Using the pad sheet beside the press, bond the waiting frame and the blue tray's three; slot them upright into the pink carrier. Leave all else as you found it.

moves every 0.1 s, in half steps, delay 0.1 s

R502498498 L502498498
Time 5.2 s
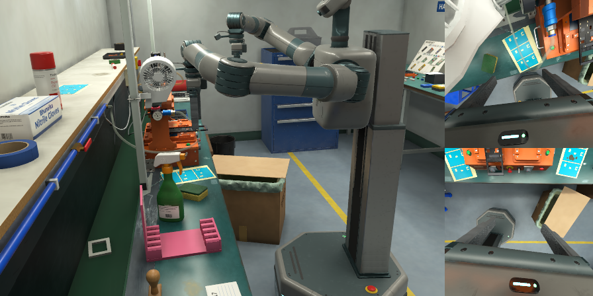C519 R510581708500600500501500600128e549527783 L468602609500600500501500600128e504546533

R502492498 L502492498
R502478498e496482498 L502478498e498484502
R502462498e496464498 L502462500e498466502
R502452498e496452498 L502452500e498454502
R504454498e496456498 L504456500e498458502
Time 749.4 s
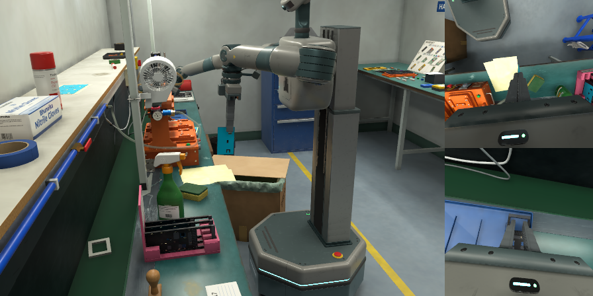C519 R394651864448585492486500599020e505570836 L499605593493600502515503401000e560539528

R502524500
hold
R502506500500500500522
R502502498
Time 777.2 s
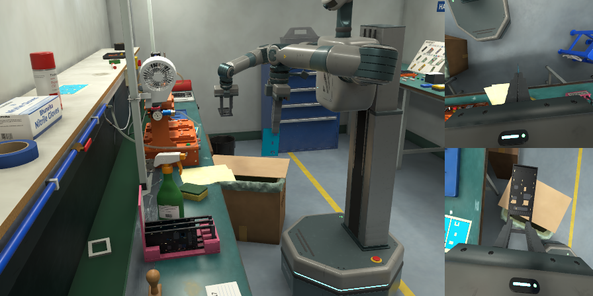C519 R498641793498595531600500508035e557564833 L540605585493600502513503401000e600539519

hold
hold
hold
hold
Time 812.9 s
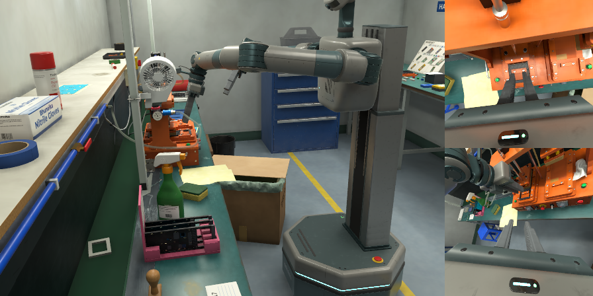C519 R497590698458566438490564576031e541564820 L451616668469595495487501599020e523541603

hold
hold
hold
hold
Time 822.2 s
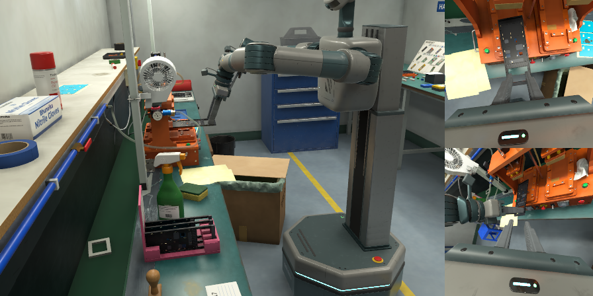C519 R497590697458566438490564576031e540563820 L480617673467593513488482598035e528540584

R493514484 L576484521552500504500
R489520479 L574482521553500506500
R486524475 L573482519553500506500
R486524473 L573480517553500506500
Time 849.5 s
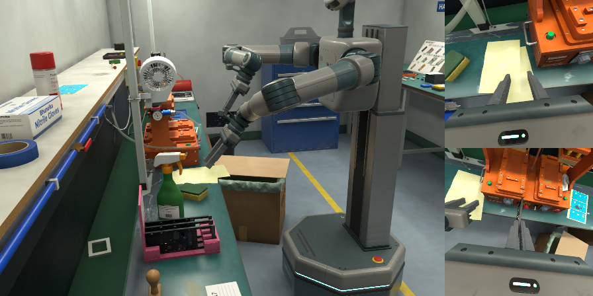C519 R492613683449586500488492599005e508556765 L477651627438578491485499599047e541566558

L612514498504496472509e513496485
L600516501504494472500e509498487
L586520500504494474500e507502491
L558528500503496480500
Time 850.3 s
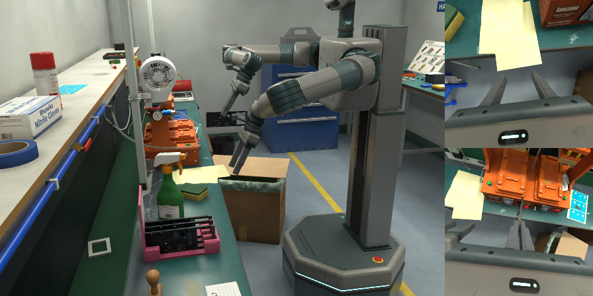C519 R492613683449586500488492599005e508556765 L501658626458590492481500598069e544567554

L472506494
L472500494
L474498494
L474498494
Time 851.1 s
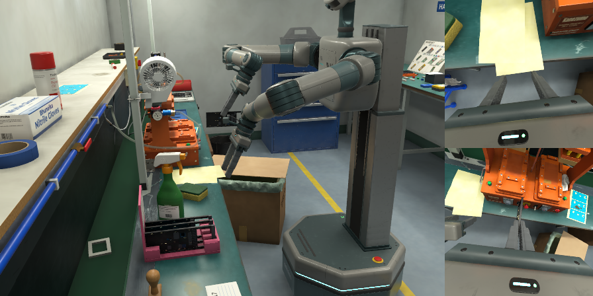C519 R492613683449586500488492599005e508556765 L493660624458591492481500598069e543566555

L478498494
L486498495
L492498499
hold
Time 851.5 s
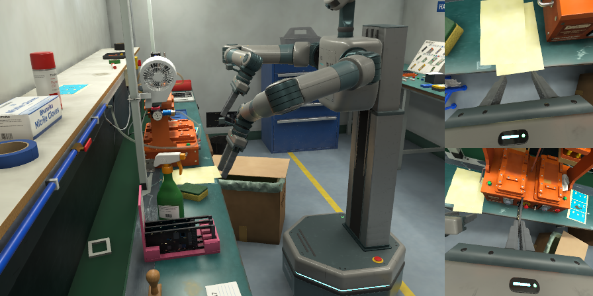C519 R492614683449586500488492599005e508556765 L489659623458591492481500598069e543566555

hold
hold
hold
L508484497500500504493
L513468491499502508473
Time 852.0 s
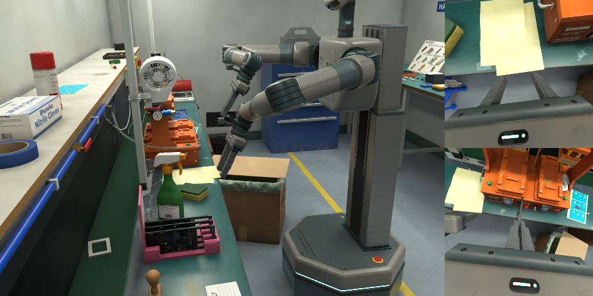C519 R492614683449586500488492599005e508556765 L488659623458590492481500598069e543566555

L502452472497504518500
L483446449496506526482
L463450430494506532500e549488447
L451456421494508534487e554492444
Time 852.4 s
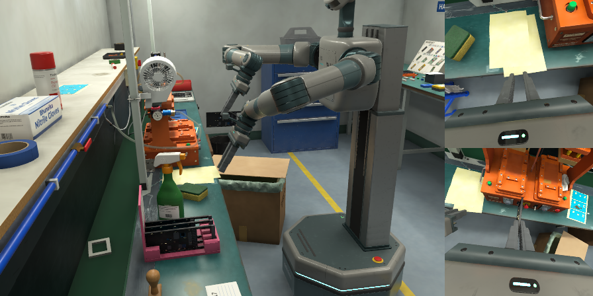C519 R492613683449586500488492599005e508556765 L488653618449586492483499599024e547564550

L443472422494506532500e549502453
L441488426494504528489e541510461
L439506434495502522500e530520474
L444516442497502518500e521522485
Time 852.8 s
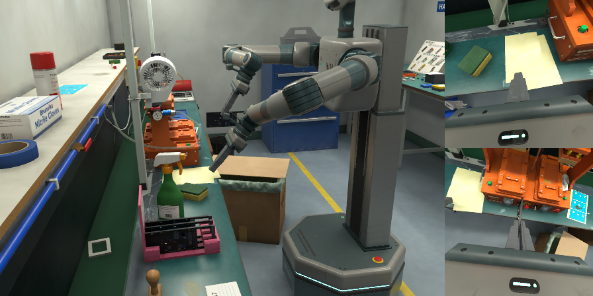C519 R492614683449586500488492599005e508556765 L479649606435576491486500599000e555563542

L455524457499500512500
L472528474499500508500
L485528487
L492524497
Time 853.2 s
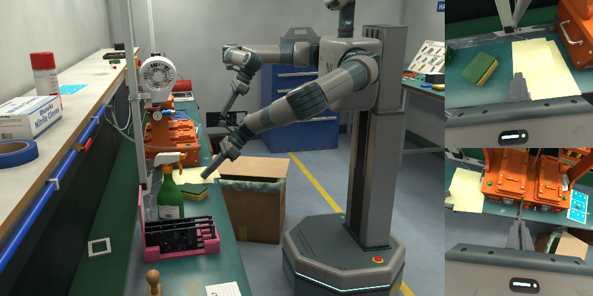C519 R492614683449586500488492599005e508556765 L471653599430571491487500599000e558567540

L496516500
hold
L499506508
L497506514
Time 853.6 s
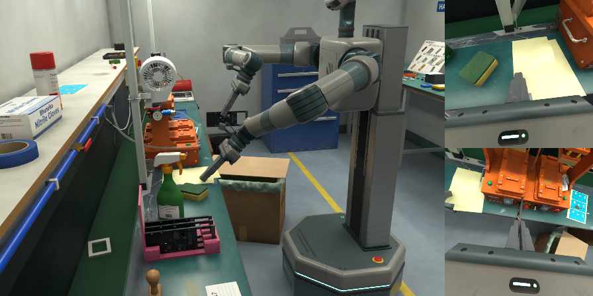C519 R492613683449586500488492599005e508556765 L471655599430570491487500599000e558569540

L497506522
L498506528
L498506532
L500506534
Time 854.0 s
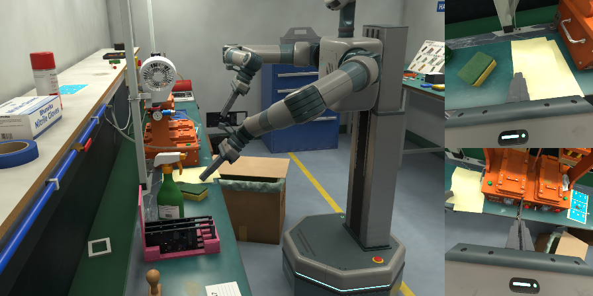C519 R492614683449586500488492599005e508556765 L470655601430570490486500599000e556569542

L500506534
L500506532
hold
L503506518
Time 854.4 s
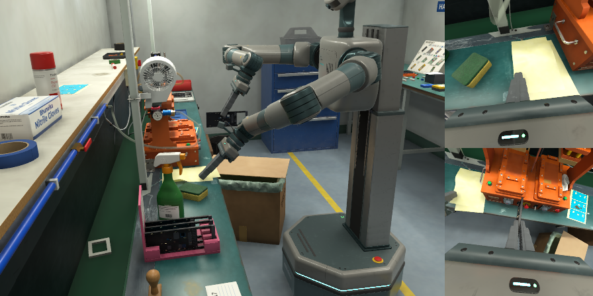C519 R492613683449586500488492599005e508556765 L470655605429570490486501599000e554570544

L507496512e494494504
L509486509e498488500
L511478507e500484498
L508470503e502482496
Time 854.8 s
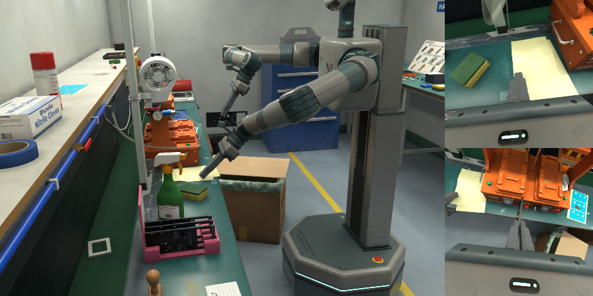C519 R492614683449586500488492599005e508556765 L470654606430571491487500599000e553570545

L508474503e502486496
L504484502e500490498
hold
hold
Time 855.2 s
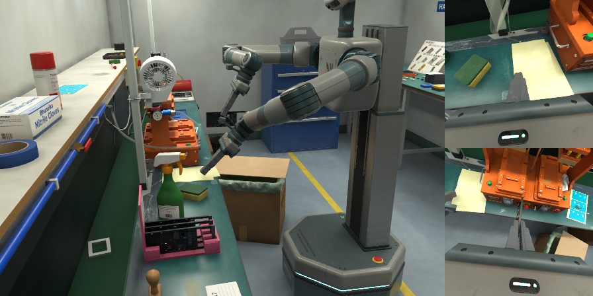C519 R492613683449586500488492599005e508556765 L471651606430571491487500599000e553567544

hold
L520486505500500498500
L541474509500500496500
L571454513501500492500e515468483
L595440516501500486500e520454477
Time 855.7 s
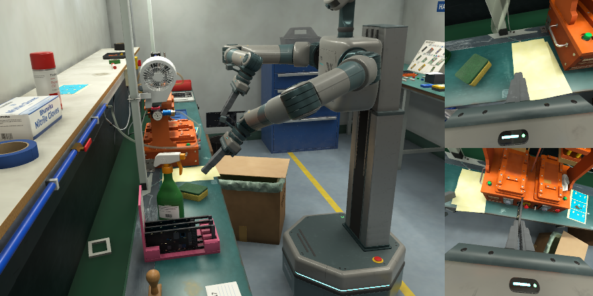C519 R492614683449586500488492599005e508556765 L473649607431571491487500599000e554566543

L611424517503500480500e524438474
Re498502500 L615412516502500476500e524426476
L609398513504500470500e527408480
L599388509504500464500
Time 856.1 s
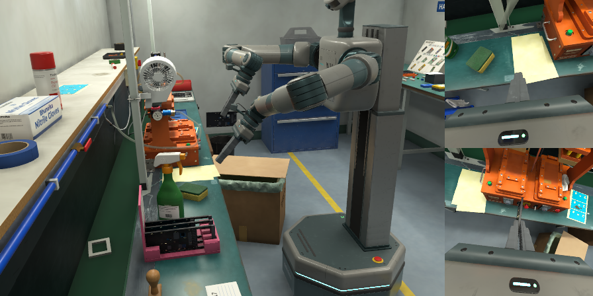C519 R492613683449586500488492599005e508556765 L489639609437577492487499599000e558558539

L586382504505500460500
L576380501505500458500
L562396500506500464500
L548418501504500470500
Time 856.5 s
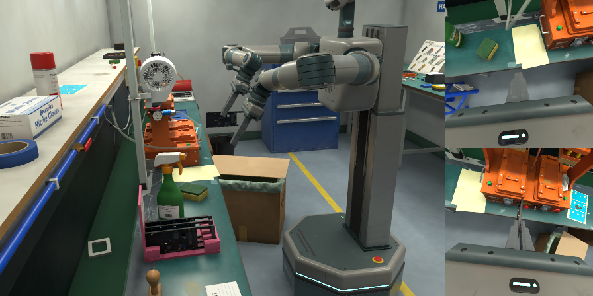C519 R492614683449586500488492599005e508556765 L503621610453588494487500599000e563542536

L530448502
hold
hold
hold
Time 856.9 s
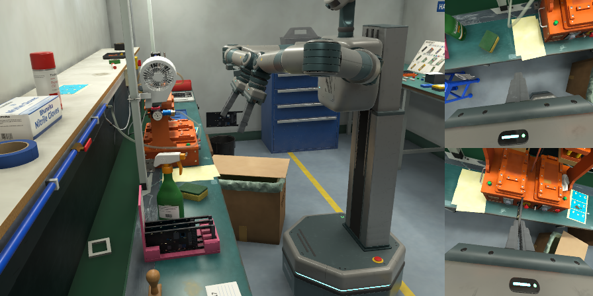C519 R492613683449586500488492599005e508556765 L509611609465594496487500599000e566535536

hold
hold
B500503500
B500509500
B500517500
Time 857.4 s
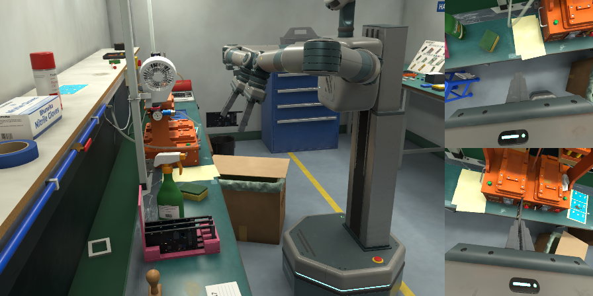C519 R492614683449586500488492599005e508556765 L509610609466594496487500599000e566534535

B500524500
B500530500
B500536500
B500541500
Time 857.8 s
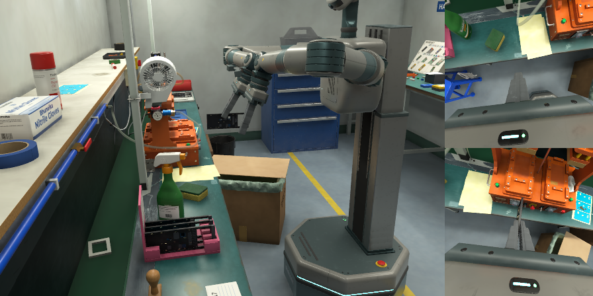C519 R493614673449586500487492599005e509556756 L510610600466594495487500599000e567534526

B499547499
B499552499
B500557500
B500561500
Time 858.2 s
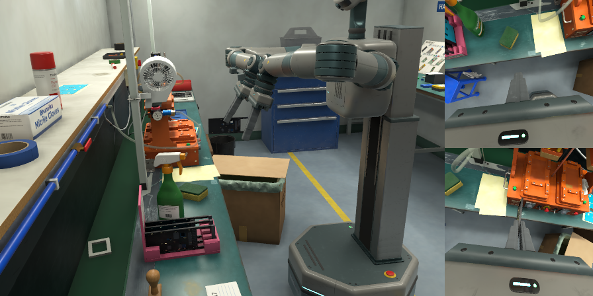C519 R496614654449586500488492599005e512556736 L513610581466594495487500599000e570534507

B500564500
B500567500
B500570500
B499572500
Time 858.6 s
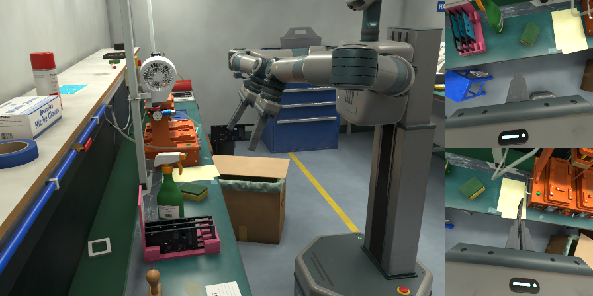C519 R499614627449586500488492599005e515556709 L516610553466594496487500599000e573534479

B499573500
B500573500
B500573499
B500572500
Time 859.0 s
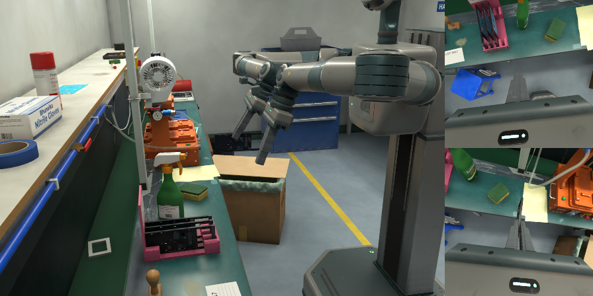C519 R504613595449586501488492599005e519556678 L520610522466594496487500599000e577534448

B499571500
B499569500
B499567499
B500564500
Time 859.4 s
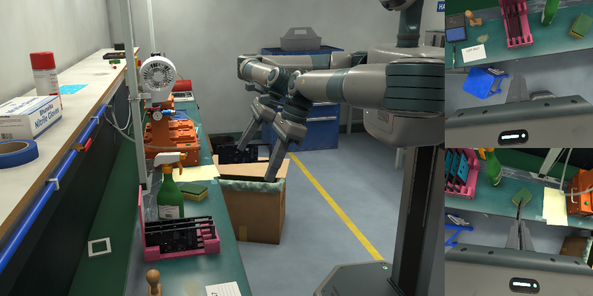C519 R507614565449586501488492599005e523556648 L524611491466594496487500599000e581534418

B500560500
B500555500
B500550500
B500545500
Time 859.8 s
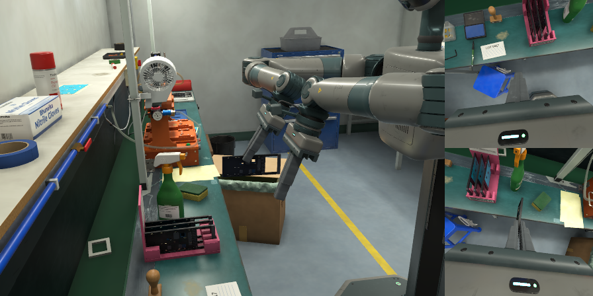C519 R511614539449586501488492599005e527556622 L527611465466594496487500599000e584534392

B500540500
B500534500
B500527500
B500521499
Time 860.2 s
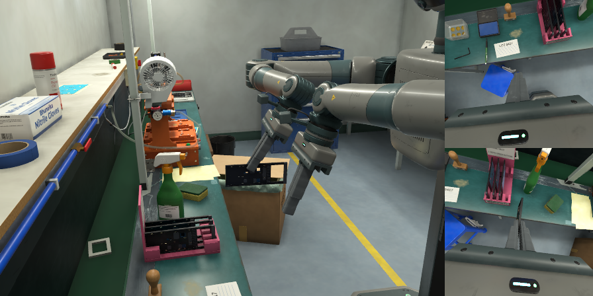C519 R513613522449586501488492599005e529556604 L530611448466594496487500599000e586534374

B500515499
B500508500
hold
hold
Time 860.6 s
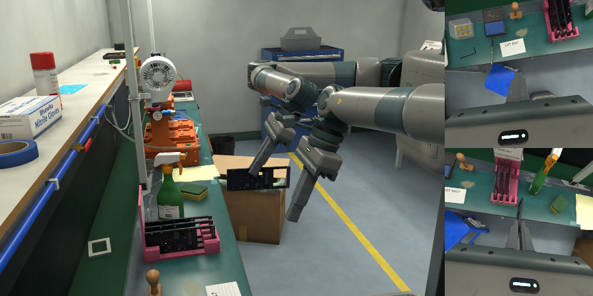C519 R514613515449586501488492599005e530556598 L530611441466594496487500599000e587534368

hold
hold
hold
hold
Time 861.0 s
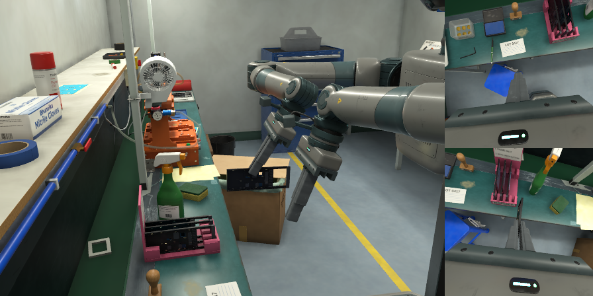C519 R514614515449586501488492599005e530556598 L530610442466594496487500599000e587534368

hold
hold
R486500499
R466504494500498500500
R437508486500496500500
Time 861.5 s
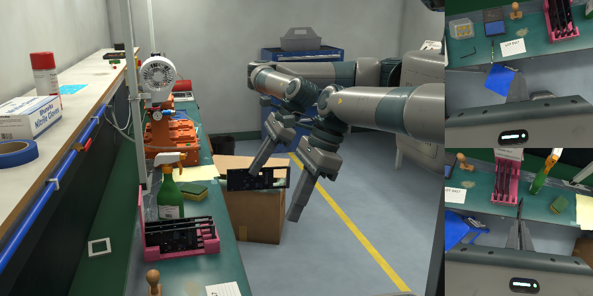C519 R513614515449586501488492599005e530556597 L530610442466594496487500599000e587534368

R413510482500496500500
R394512477500494500500
R382512476500494500500e495502484
R378512474500494500500
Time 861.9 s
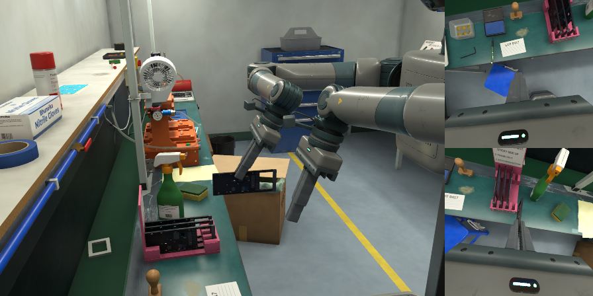C519 R501615512450586500486492599005e530558597 L530610442466594496487500599000e587534368

R376512474500494502500
R380512474500492502500
R388512475
R408510480500494502500
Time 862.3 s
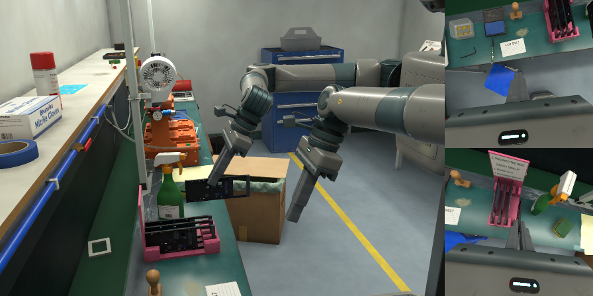C519 R482618508450587499483491598005e529558593 L530610442466594496487500599000e587535368

R431506487
R459502493
hold
hold
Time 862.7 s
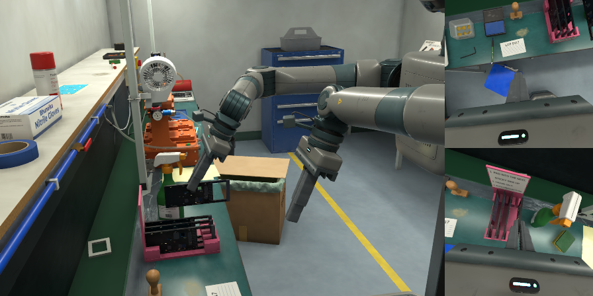C519 R469620505450587498480491598005e528560588 L530611442466594496487500599000e587535368

hold
R500498500
hold
hold
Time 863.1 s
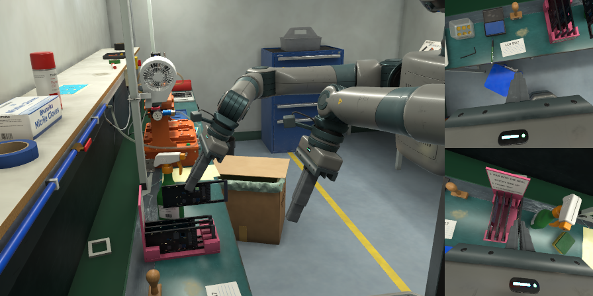C519 R468620505450586498480491598005e528560588 L530610442466594496487500599000e587535368

hold
R486500497500500502500e499500490
R469504490498502504500e496498476
R453508483498502506500e496504464
R445514480498502506500
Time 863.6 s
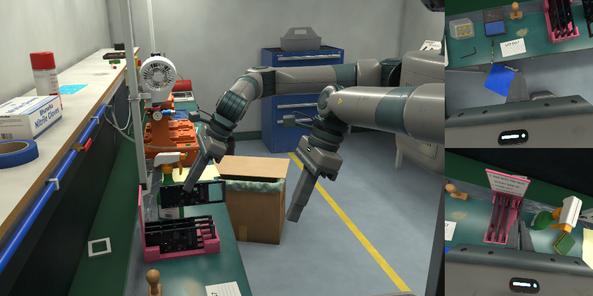C519 R466620504449586498480491598005e528560586 L530610442466594496487500599000e587534368

R445518482499502508500
R451526485
R465534492498502506500
R480540495
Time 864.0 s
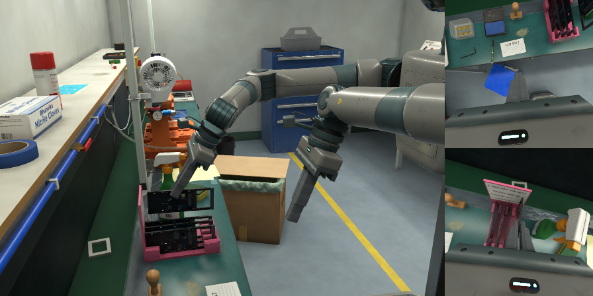C519 R457623501447585498482491598005e527562581 L530611441466594496487500599000e587534368

R492540499
R496538500
R496534502
R498532502
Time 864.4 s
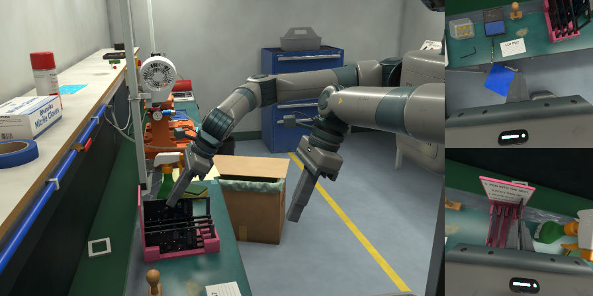C519 R454629500446584498483491598005e527566579 L530610442466594496487500599000e587534368

R500532502
R500530502500500500500
R502534502500500498500
R504534502500500498500e501518490
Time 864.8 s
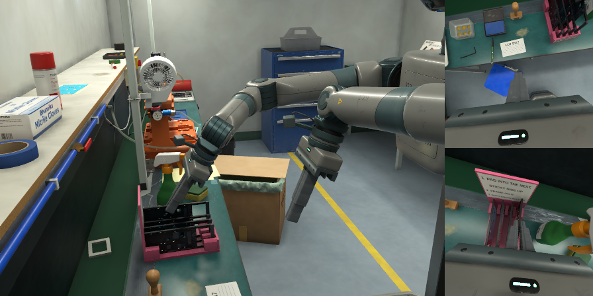C519 R454634500446584498483491598005e528569578 L530610442466594496487500599000e587534368

R504536502500500498500e501516490
R504534502500500498500
hold
R504524504
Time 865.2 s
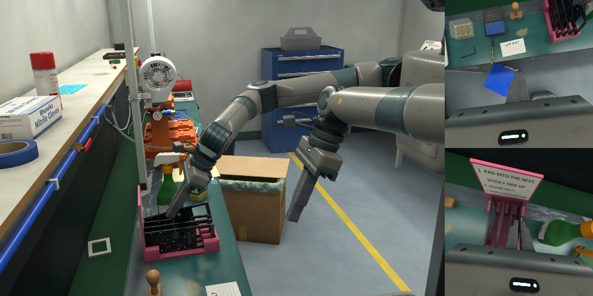C519 R454638500447585498482491598005e528571577 L530610442466594496487500599000e587534368

hold
hold
R504514504
R504506504500498498500
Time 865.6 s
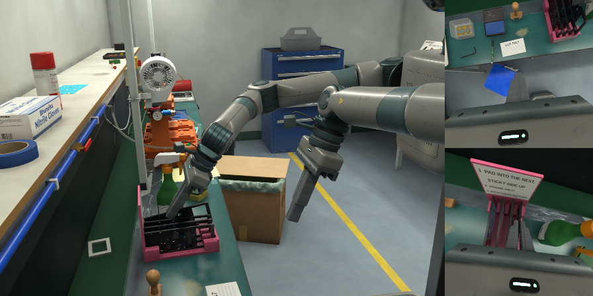C519 R454639500446584498482491598005e528571577 L531610442465594496487500599000e587535368

R504498504500496498500
R502488502500496500500
R502480502498496506500
R502472502497496512500
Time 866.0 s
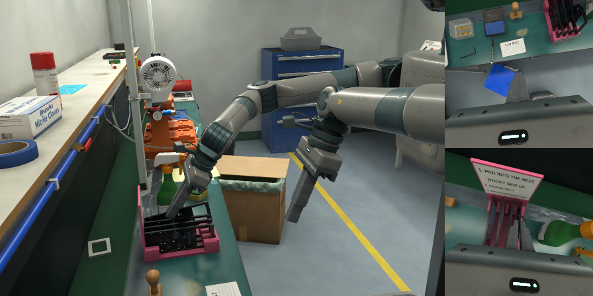C519 R454638500446584497481491598005e528571578 L530611442466594496487500599000e587535368

R502468504495498518500
R502470506495498522500
R500474506496500524500
R500478504495500522500
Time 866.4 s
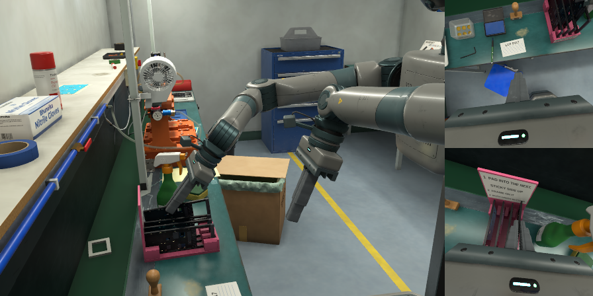C519 R454634501438578495480491598005e528570582 L530610442466594496487500599000e587534368

R500484504495500516500
R502490502
hold
R502496502500500502500
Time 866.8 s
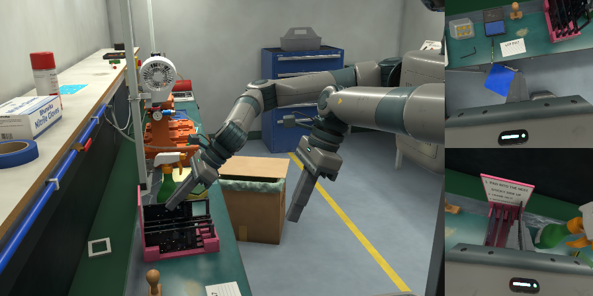C519 R453632501432573493481492598005e528571585 L530610442466594496487500599000e587534368

R502498502e500496498
Re500496498
hold
hold
